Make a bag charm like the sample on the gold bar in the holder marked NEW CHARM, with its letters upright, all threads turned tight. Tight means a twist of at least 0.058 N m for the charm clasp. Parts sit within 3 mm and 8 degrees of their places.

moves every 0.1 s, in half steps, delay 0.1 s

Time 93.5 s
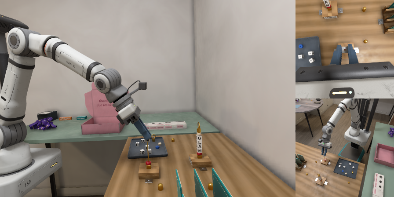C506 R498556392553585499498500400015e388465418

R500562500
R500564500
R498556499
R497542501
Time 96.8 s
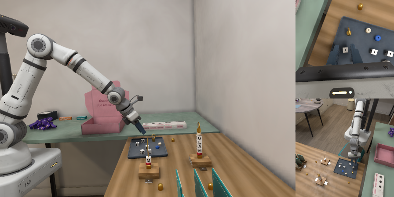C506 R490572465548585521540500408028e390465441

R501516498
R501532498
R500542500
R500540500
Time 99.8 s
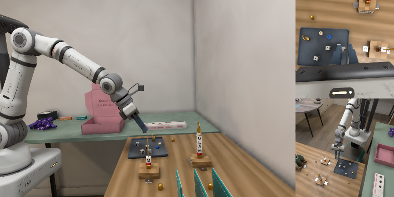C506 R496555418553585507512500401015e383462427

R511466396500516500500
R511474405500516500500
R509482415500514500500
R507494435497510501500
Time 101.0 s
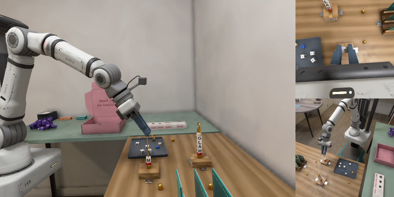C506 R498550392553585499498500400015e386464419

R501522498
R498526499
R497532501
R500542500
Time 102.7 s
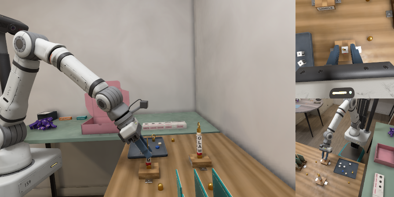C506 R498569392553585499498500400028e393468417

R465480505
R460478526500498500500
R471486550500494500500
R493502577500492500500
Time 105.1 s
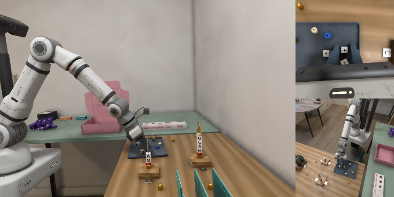C506 R499582431553584506512500401028e399470431

R498500499500500500472
hold
hold
hold
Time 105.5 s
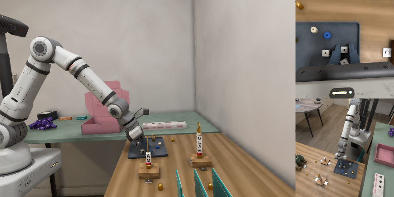C506 R499582431553584506512500401016e399470431

hold
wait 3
R500474500
R499448497500502500500
R500422477500504500500
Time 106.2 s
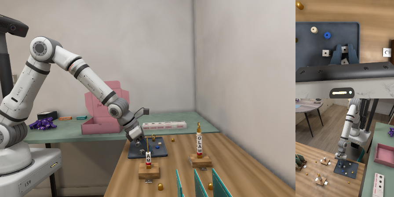C506 R499579431553584506511500401015e397468431

R501414454500506500500
R501416427500508500500
R498426411500510500500
R498432402500510500500
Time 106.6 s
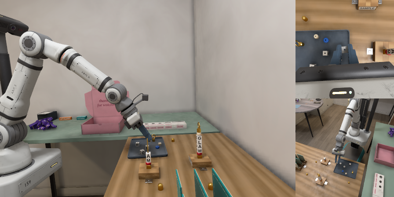C506 R499563420553584504507500400015e388464427

R500436403500510500500
R500446408500508500500
R499458414500508500500
R500478428
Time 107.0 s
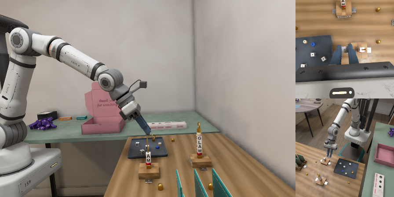C506 R498551401554584501501500400015e385463422

R499494446
R499504469498502499500
R500502488
hold
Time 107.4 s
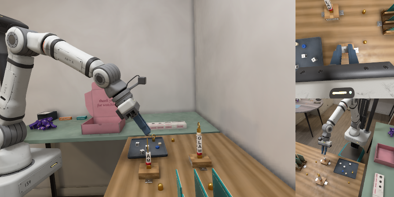C506 R498549392554584499498500400015e385463419

hold
R500504500
R499510502
R499516502
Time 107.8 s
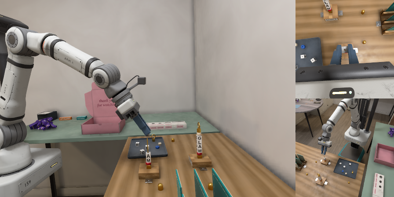C506 R498550392554584499498500400015e386464419

R500522500
R500530500
R500538500
R500544500
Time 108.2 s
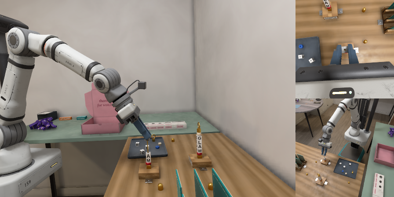C506 R498555392554584499498500400015e388465418

R500546500
R498540499
R500524500
R500512500
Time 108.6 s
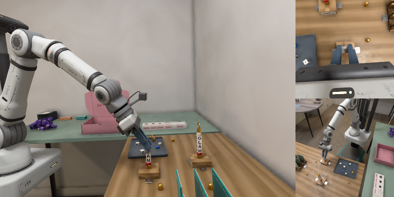C506 R498563392554584499498500400015e391467417

R499506502502500501513
hold
hold
hold
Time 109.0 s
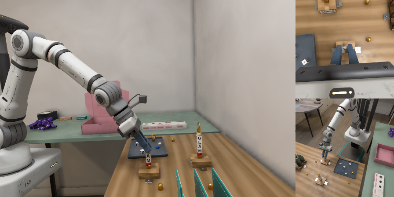C506 R498565392554584499498500400023e391467417

R500500500
hold
hold
hold
R479488500
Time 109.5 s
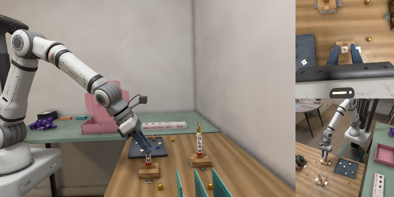C506 R498565392554584499498500400028e391467417

R463480504500498500500
R456480525498490499500
R463492553499480502500
R480510576499470502500
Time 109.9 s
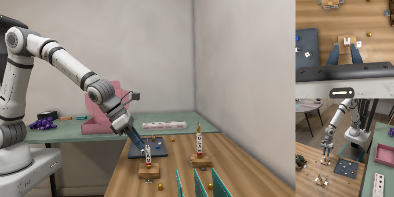C506 R491562397553584502505500400028e384463420

R494520587500464500500
R502528593500462500500
R504528594502462501500
R503528592502464501500
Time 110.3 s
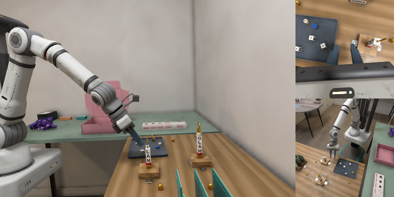C506 R490567415551585516530499405028e387464423

R503526587502466501500
R502522573500470500500
R501514554500478500500
R500508528500488500500
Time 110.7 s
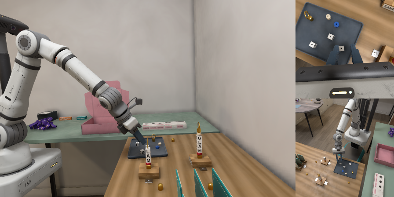C506 R491571430546585526549499413028e391465426

hold
hold
hold
R500516500
R498532499500502500500
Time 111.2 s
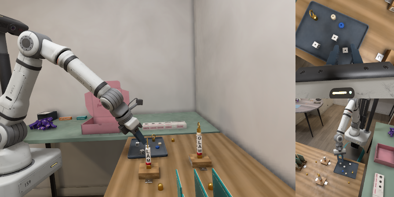C506 R491572431546585527551500414028e392466426

R500542500
R500540500
R500534500
R498524499
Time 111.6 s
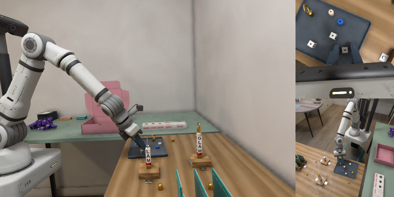C506 R491580431546585526550500414028e396468426

R498512499
hold
hold
R500498500500500500472
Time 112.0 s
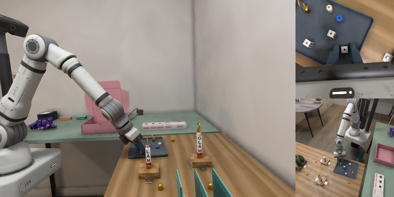C506 R491582431546585526550500413028e397469425

hold
hold
hold
hold
hold
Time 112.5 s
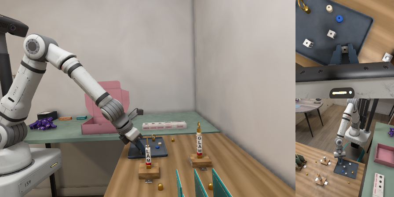C506 R491582431546585526550500413016e397469425

hold
hold
R500480500
R501456498
R503432486500508500500
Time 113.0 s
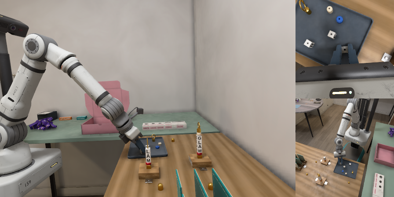C506 R491578431546585526550500413015e395468426

R505424471500514500500
R511426449500524500500
R513436434500532500500
R516444424500536500500
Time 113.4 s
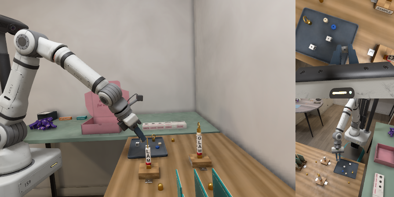C506 R493564422549585519536500407015e387464425

R515446421500536500500
R514446418500536500500
R515446417500534500500
R515456421498530499500
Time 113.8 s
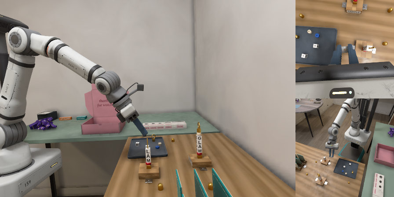C506 R496553405553585507512500401015e384462423

R514470427498524499500
R510488441500516500500
R508500454500510500500
R503504474
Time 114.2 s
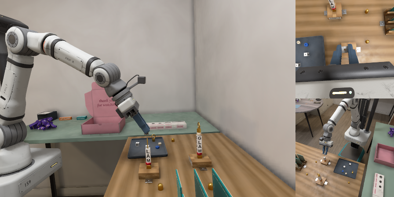C506 R498549393553585500499500400015e385463419

hold
hold
hold
R502504501
R502508501
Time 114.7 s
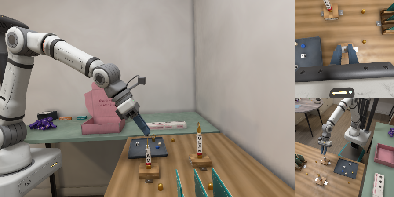C506 R498549392553585499499500400015e386464419

R500516500
R500520500500502500500
R500524500
R500528500
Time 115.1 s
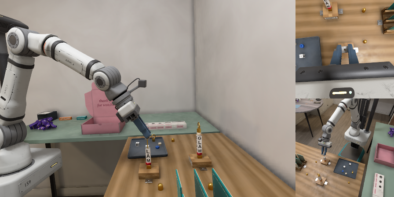C506 R498553392553585499498500400015e387464419

R498530499
R498530499
R500524500
R500516500
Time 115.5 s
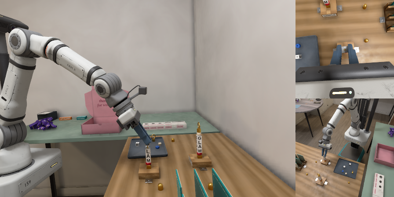C506 R498559392553585499498500400015e389466418

R500508500
R500504500500500500513
hold
hold
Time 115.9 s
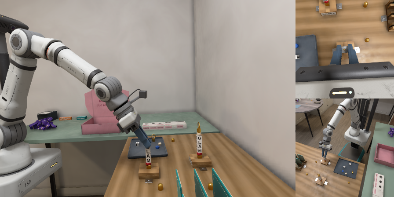C506 R498560392553585499498500400015e390466418

hold
hold
hold
hold
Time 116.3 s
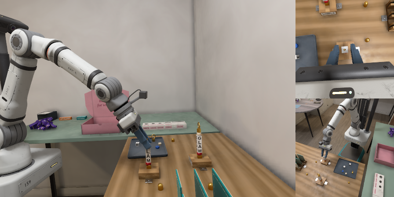C506 R498561392553585499498500400028e390466418

hold
R478490501
R459482504500498500500
R450478522500496500500
R464488546500494500500
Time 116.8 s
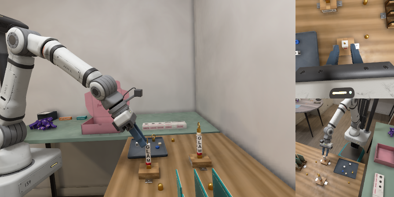C506 R492558393553585500499500400028e384463419

R494506575500490500500
R522520591500486500500
R539528601500484500500
R543528603501486498500
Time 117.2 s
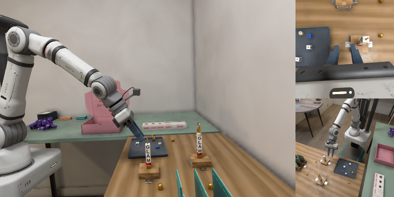C506 R494561410553585504508500400028e385463424

R541526602501486498500
R541526602501486498500
R541526602501484498500
R541526602501484498500
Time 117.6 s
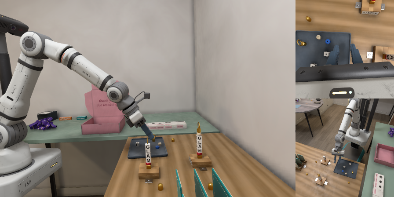C506 R503566431553584509518500402028e394467430

R539526596501486498500
R538524591501488498500
R529518574501490498500
R520512553501492498500
